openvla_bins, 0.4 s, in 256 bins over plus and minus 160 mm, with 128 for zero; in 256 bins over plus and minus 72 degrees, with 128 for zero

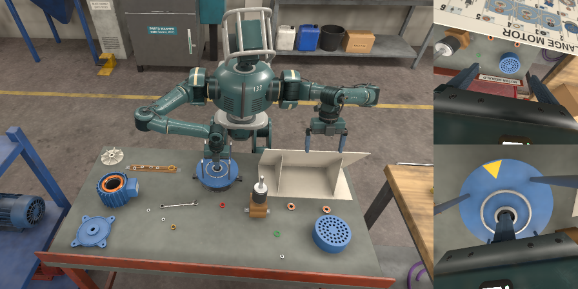R 1 102 1316, 1 72 70, 100 5 -7, 0. L 403 17 1059, 5 88 48, 99 0 -11, 110. Base. Camera 1839, -1 -72 -69

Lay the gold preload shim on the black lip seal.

97 84 97 129 147 147 0 128 128 128 128 128 128 255 128 128 128
